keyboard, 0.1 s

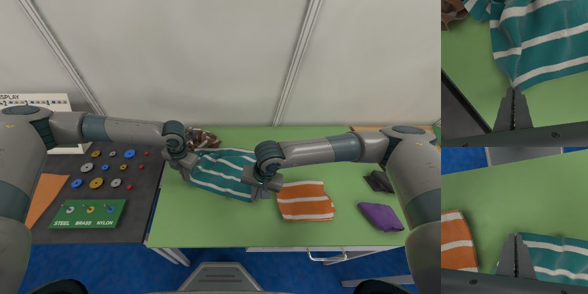R 135 614 282, 0 100 0, -96 0 30, 3. L -149 615 372, 0 100 0, 90 0 -43, 3. Base. Head 0 48. Camera 1467, 0 75 67, 100 0 0

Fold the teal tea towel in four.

R> d1 r12 w2 q1 z3 L> a3 r12 s2 q1 z3
